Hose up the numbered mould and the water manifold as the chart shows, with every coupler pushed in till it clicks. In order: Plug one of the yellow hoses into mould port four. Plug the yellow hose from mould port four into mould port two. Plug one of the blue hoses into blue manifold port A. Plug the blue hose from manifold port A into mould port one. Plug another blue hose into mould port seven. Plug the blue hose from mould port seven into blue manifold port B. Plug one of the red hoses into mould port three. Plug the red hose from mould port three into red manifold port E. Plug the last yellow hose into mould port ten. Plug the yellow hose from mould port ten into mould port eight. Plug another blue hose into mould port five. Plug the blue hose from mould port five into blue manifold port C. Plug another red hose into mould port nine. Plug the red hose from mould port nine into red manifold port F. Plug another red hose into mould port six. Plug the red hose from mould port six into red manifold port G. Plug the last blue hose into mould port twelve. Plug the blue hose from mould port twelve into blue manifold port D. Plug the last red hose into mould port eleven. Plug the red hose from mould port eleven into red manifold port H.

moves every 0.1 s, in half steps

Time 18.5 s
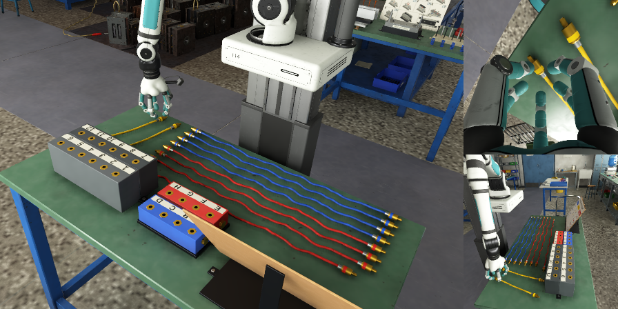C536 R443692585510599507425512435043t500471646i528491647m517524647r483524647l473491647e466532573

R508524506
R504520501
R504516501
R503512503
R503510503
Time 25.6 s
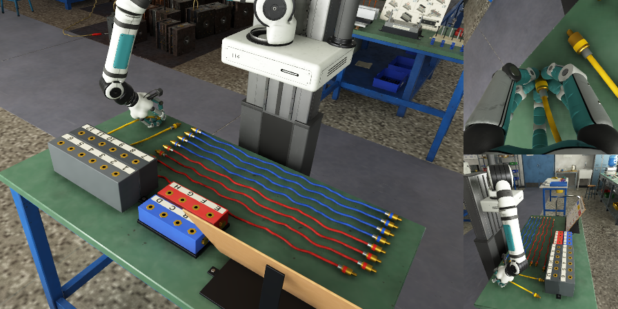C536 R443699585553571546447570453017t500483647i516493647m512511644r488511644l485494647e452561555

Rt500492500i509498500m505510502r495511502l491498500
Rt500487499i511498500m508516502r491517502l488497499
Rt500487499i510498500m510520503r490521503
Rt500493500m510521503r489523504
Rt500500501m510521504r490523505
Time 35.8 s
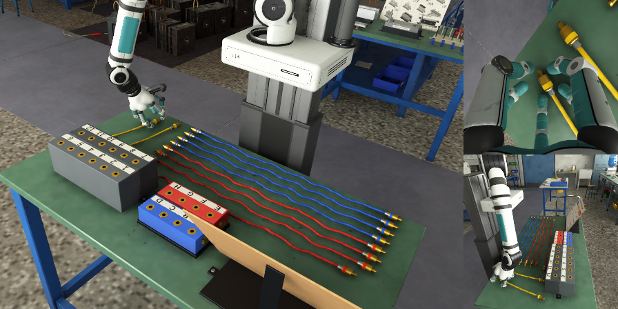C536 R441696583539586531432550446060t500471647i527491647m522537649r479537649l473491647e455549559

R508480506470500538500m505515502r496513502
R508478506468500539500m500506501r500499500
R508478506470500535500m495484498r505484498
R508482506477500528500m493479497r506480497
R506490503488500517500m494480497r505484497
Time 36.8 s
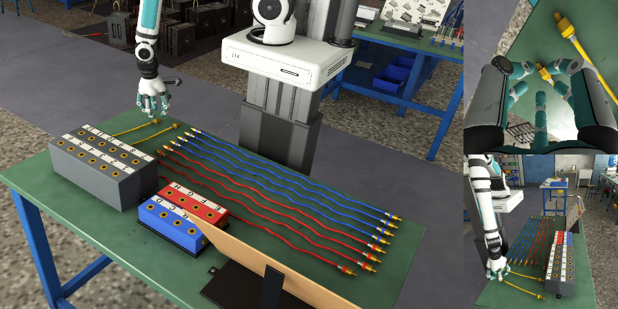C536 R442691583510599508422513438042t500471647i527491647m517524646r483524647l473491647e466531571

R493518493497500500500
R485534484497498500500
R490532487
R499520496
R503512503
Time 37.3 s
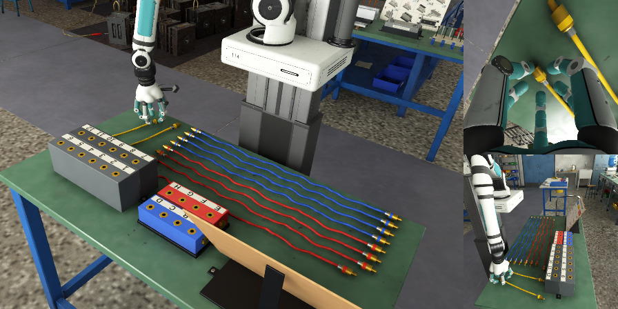C536 R439697581510599507423512437042t500471647i527491647m517524646r483524647l473491647e462537570

R504512504
R504510501
R504506501
R504506501
R506506503
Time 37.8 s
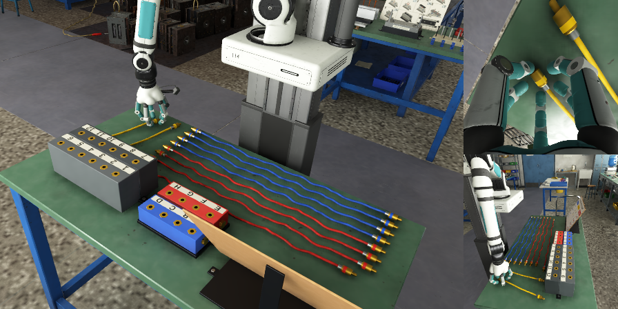C536 R440699581510599507423512437042t500471647i527491647m517524646r483524647l473491647e462538571

hold
hold
R503502500
Rt500499500
R501502501
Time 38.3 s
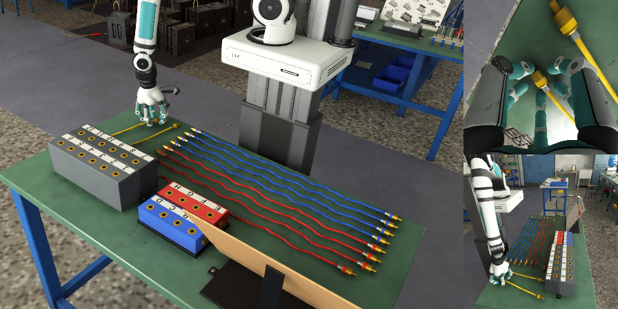C536 R440699581510599507423512437042t500471646i527491647m517524646r483524647l473491647e461539571

Rt500502500i498501500m499499500r501499500l501501500
Rt500505500i495502500m497496500r503496500l505502500
R503504500t500502500
R503504500500500500500t500499500i495502500m497496500r503496500l505502500
R500502500501500499500t500497500i495502500m497496500r503496500l505502500
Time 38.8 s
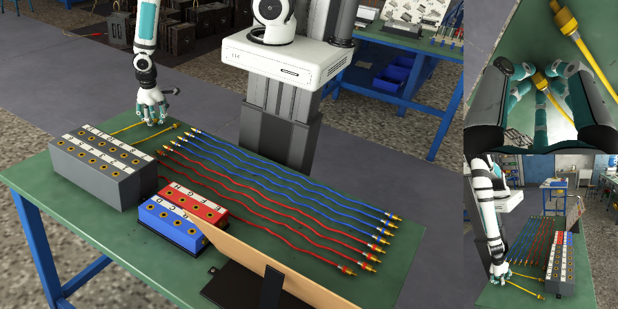C536 R440700581510599508423513438034t500473646i522493647m514519647r486520647l477493647e461539571

R500500500506498494500i495501500m497496500r503496500l505502500
R501500499510494487500i494501500m497496500r503496500l505501500
R500498497517492480500i494501500m497496500r503496500l505501500
R497496497524490473500i494502500m499500500r500500499l505502500
R496498496529488469500i494502499l505502499
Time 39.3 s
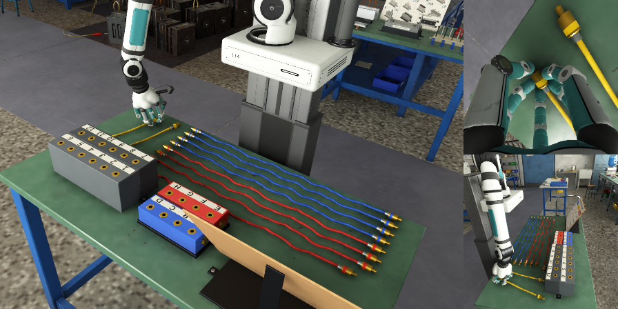C536 R440699581526594524432535436030t500471646i515495648m512516647r488516647l484495647e458543564

R497498494532486469500i499501499m500501499r500501499l506502499
R497498494533486468500t500501500i497501498m498497499r503497499l502500498
R497498494534488469500m498497499
R497500494534488469500l501500499
R500500494536486471500
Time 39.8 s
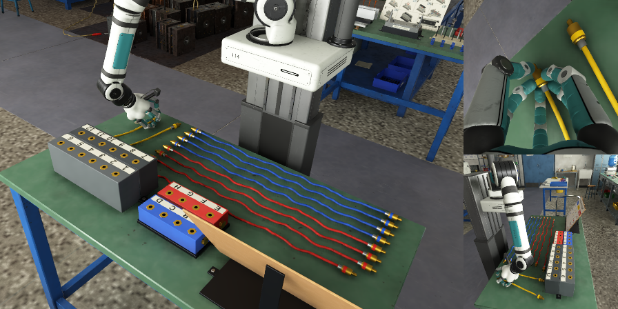C536 R439698580546570554455571446028t500472646i514495647m512515647r488515647l486495646e452558550

R500496494536486471500
R500492494536488474500
R501494499523492483500
hold
hold
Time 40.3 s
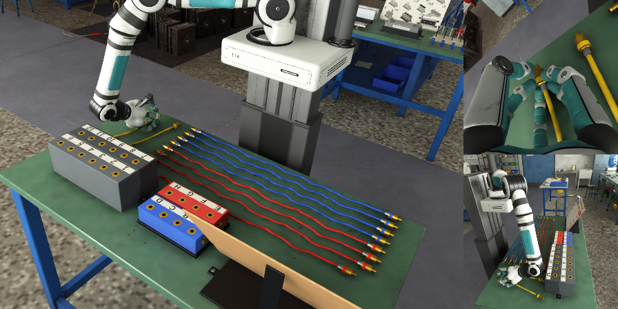C536 R438696580551550570471587459027t500472646i513496646m511514646r488515646l486495646e451572542

hold
hold
R503500500
hold
R503500500
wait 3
Rt500501500i497501499m497497499r503498499l502501499
Rt500505498i492503496m494493496r506494496l506502496
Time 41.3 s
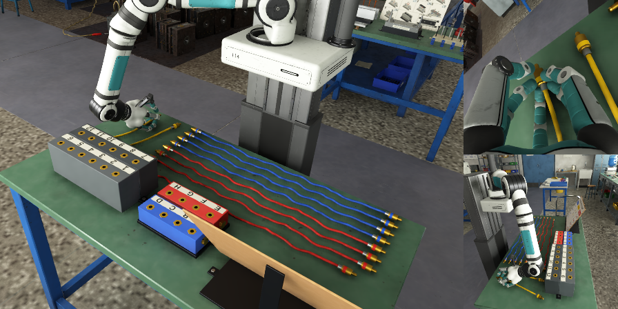C536 R438696580551550570471586459026t500473646i512496646m511514646r489514646l487496646e451572542

Rt500509496i488504493m491489493r509489493l511504493
Rt500509496i487505491m491488492r510488492l513504492
hold
Rt500502499
Rm491491493
Rl511506493
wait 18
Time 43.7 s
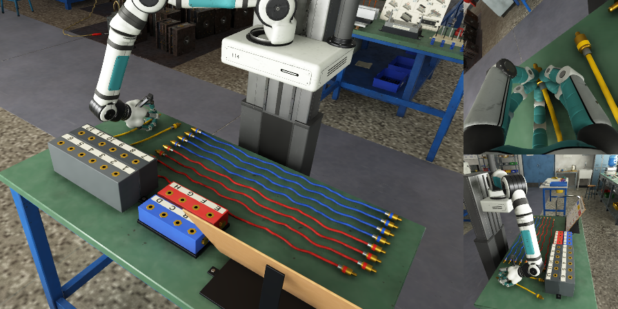C536 R438696580551550570471586459016t500482642i511494645m510510645r489511645l489494645e451572542

R504506501487500510500t500497501i491505494m493494495r507494495l508505495
R504510501476500518500t500496502i493505496m495496497r506496497l506504497
R504510504473500521500t500495502i495504497m496498497r505497497l504504497
R503510503474500519500t500496502i496504498m497499498r504498498l503503498
R503506500483500511500t500497501i497503498r503499498l502503498
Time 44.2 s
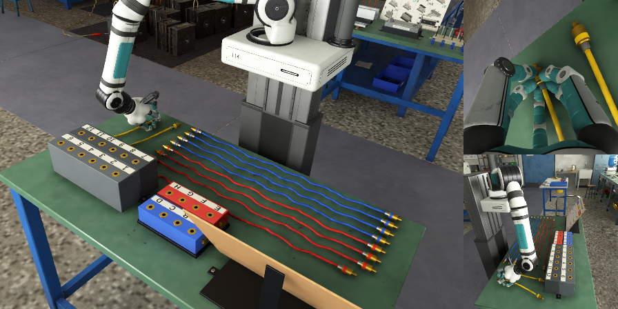C536 R439699580543569559460573445019t500477644i512494646m510511645r489511645l488494645e451561546

Rt500497501m497500499r503500499l502503499
Ri497503498l501503499
Ri498503499m498500500r503501500
Rm498501500
Rl501502500
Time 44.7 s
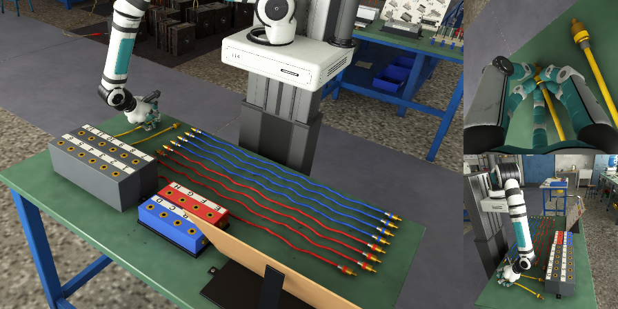C536 R439699580542571557459571443022t500474645i512494646m511511645r489511646l488494645e452560547

hold
Rt500499501
hold
Ri500502499m499503500r501503500l498502500
Rt500499500i507499500m503507501r498508501l492500501
Rt500498500i514497500m506511501r495512501l486498501
Ri514497501m506512502r495513502l487497501
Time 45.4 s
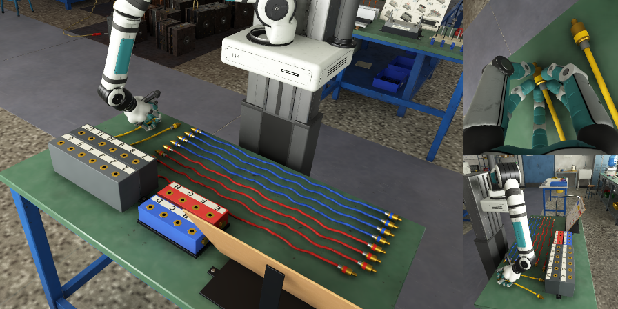C536 R439699580542571557459571442025t500473646i518494646m512512644r488512644l481494646e452560547

Rm507514503r494514503
R503506500500500500500m507515503r494515503
Rm507516504r494516504
Rm507516504r494517504
Rm507517505r494518505
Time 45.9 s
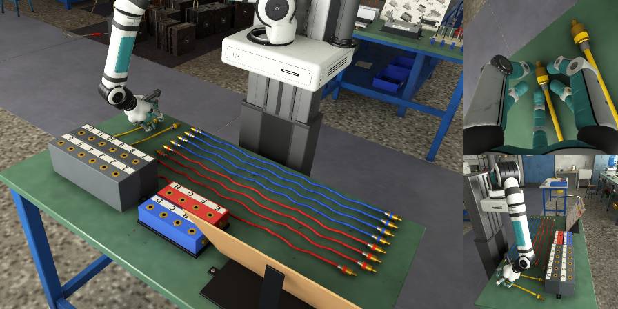C536 R439698580541572556458570442033t500472646i527491647m515517644r485517644l473491647e452559547

Rm507518505r494519505
R503506500496502507500m507519505r493519505
R504500501487506515500m507520505r493520504
R506492506480510522500m506520505r494520504
R506488506474514525500m506518505r495518504
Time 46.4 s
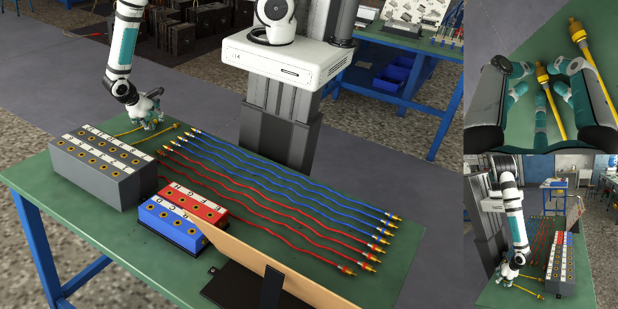C536 R439697580535580548449560438046t500471646i527491647m519526646r482527646l472491647e454551551

R506484506473516526500
R506482506471516528500m503508502r498506502
R507480507470516526500m499498501r502493500
R507478507469516525500m496488498r504486498
R506480506471514522500m495487497r504487497
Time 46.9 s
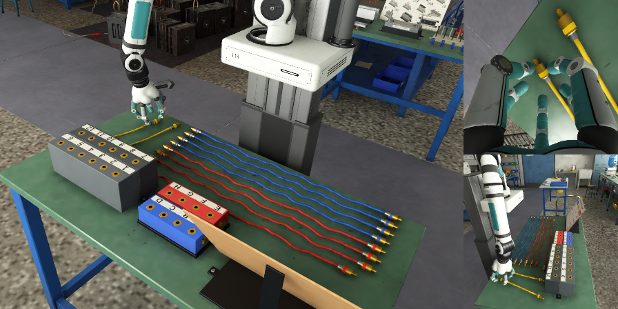C536 R439693580518596519429527435055t500471646i528491647m521534650r480532649l472491647e461536564

R506484506477512519500m496490497r503491498
R506492503484508513500
hold
hold
R503518500500492500500
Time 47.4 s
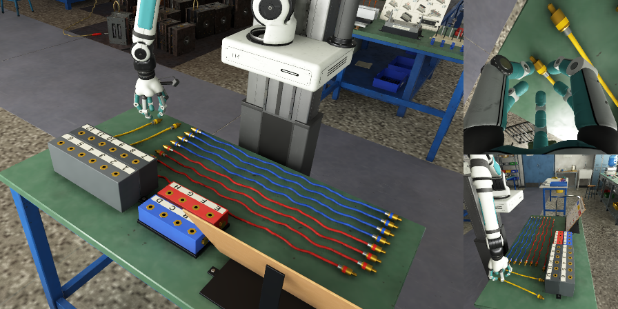C536 R439691581510599507423512437042t500471646i528491647m517524647r483523647l472491647e465531570

R506534500501486501500
R506534500
R506522500
R504514501500500500500
R504510501
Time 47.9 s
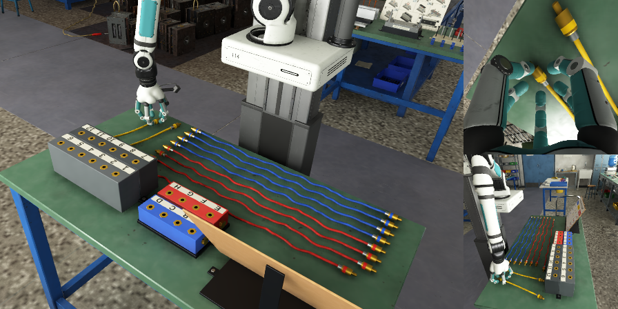C536 R440697581509599508427512433042t500471646i528491647m517524647r483523647l472491647e462537570

R504508501
R503506503
R503506503
R503506503t500500501
R504506501
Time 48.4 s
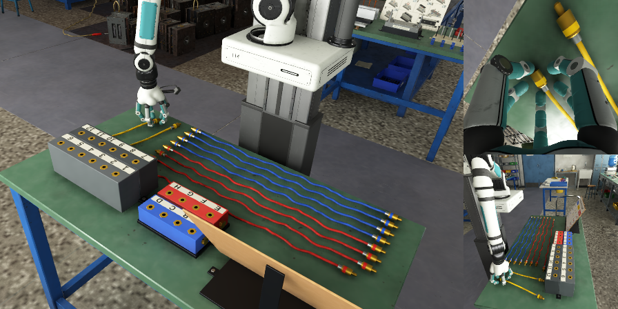C536 R440699581509599508427512433042t500471646i528491647m517524647r483523647l472491647e461538571

hold
hold
hold
hold
Rt500501500i496501500m498497500r502497500l504501500
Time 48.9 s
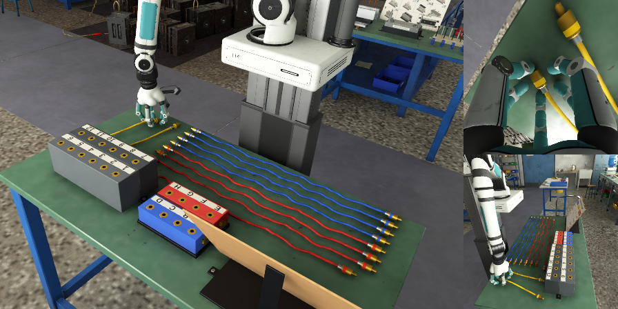C536 R441700581509599508427512433042t500471647i527491647m517524647r483523647l473491647e461539571

Ri494502500m497495500r503496500l506502500
R501502501500500500500r503496500
R503502500501500499500i494502500m497495500r503496500l506502500
R503502500503498497500i494502500m497495500r503496500l506502500
R501500499507498493500i494502500m497495500r503496500l506502500
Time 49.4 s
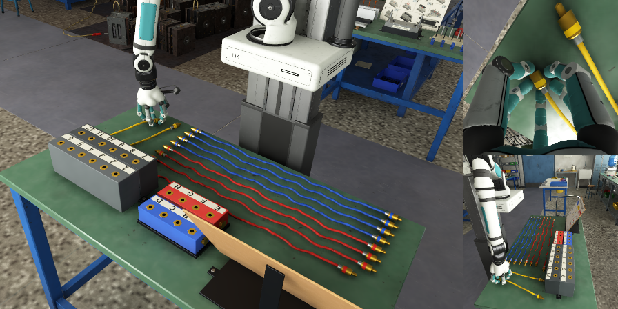C536 R441700581511599511428515433032t500472647i519494647m513517647r487518647l481494647e461539570

R500500497513500485500i494502499m496495499r503495499l506502499
R499498496519500479500i494502499m496495499r501499499l506502499
R497496497524500476500i494502500m499500500l506502500
R497496497527500474500t500502499i498501499m498499499r502498499l502501499
R499498496527500471500r502498499l502500498
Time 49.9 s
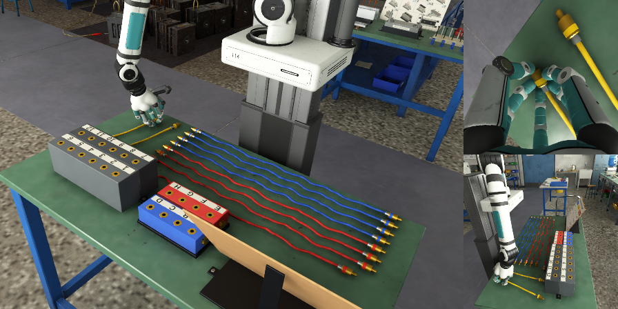C536 R440699581532590530434544439028t500473647i515496648m511515647r488516647l485496648e457545561

R499500496527500471500
R499500496527500471500
R499500496527500471500
R499500496527500471500
R499498496527500471500
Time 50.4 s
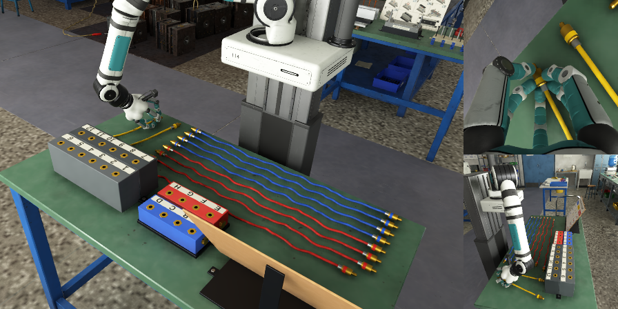C536 R439698580554567550451574454026t500474646i514496647m511515647r488515646l485495646e451561551

R499496496527500471500i499500499
R500494497527500474500
R501496499517500483500
hold
hold
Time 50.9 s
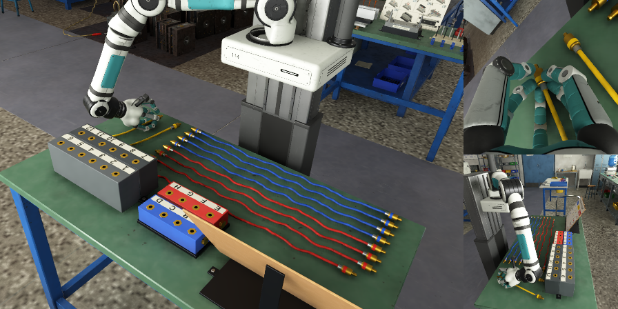C536 R439696580564550559463587466026t500474646i513496646m511514647r488515646l486495646e450576546

hold
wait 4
Rt500503499i496501498m496495497r504496498l504502498
Rt500507497i491503495m493491494r507492495l509503495
Rt500510496i487504492m491488491r510488492l513505492
Ri488504493m491489492
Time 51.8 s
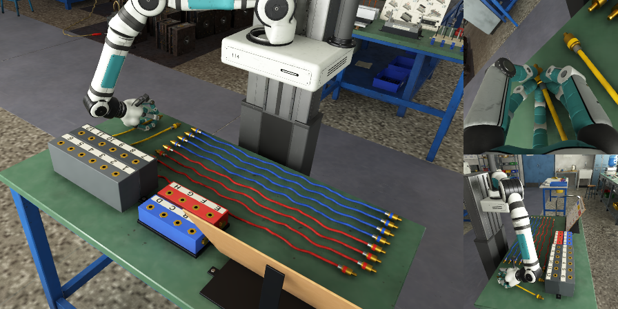C536 R439696580564550559463587466018t500480644i511495645m510511645r490512645l488495645e450576546

hold
hold
hold
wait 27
R504468501500498503500
R504434501500498506500
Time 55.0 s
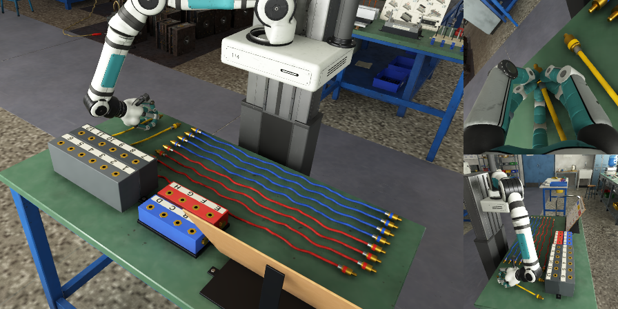C536 R439694580563550559463587466014t500484642i511495645m510510645r490511645l488494645e450573546

R503402500501496510500
R501384499500496511500
R499370490496496513500
R495368477491496514500
R484388449477494517500
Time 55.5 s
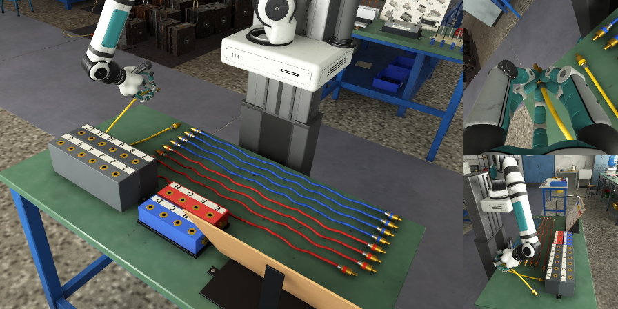C536 R438663577554559560455580462014t500484642i511495645m510510645r490511645l488494645e459539545

R473416423466494519500
R467440409460494519500
R465458403456494518500
R465466403454494519500
R463466405453494521500
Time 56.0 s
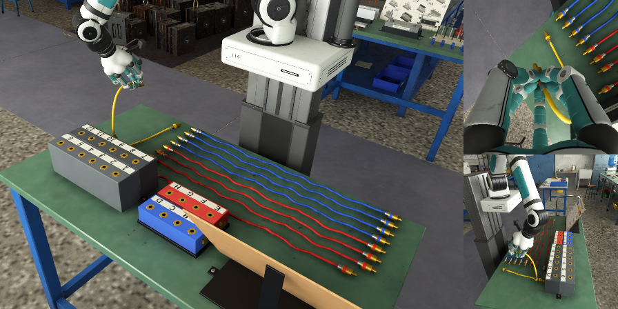C536 R429648553538585536446552434014t500484642i511495645m510510645r490511645l488494645e473518541

R462466403454494522500
R463468402456492523500
R465472403456492523500
R465476403457492525500
R463482402459492529500
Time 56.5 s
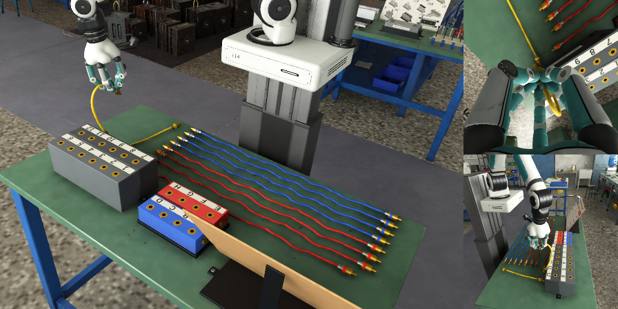C536 R418640525516599501445510417014t500484642i511495645m510510645r490511645l488494645e483509540

R463486402460492531500t500501500i488506493m491490493r509490493l513506493
R463490402460490531500
R465496403461490532500
R471506422469494528500t500501500i487506493m490490493r510490493l513507492
R484508460481498515500l514507492
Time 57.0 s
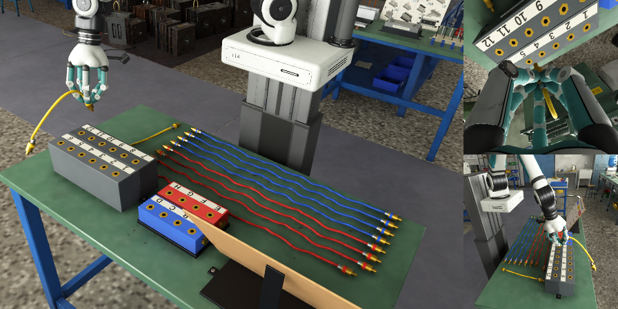C536 R407638499491595469455469416014t500484642i511495645m510510645r489510645l489494646e486507537

Rt500502499
Ri486507492m490490492r511490492l514507491
R503500503499500501500t500502499m490489492l515507491
hold
hold
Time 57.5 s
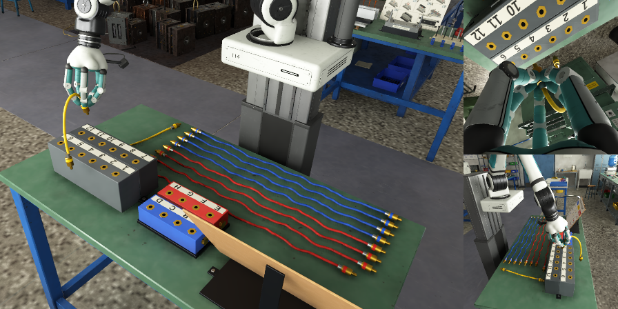C536 R407638498489594467456465417013t500485642i511494646m510510646r490510646l489494646e485507537

hold
hold
Rr511489492
hold
hold
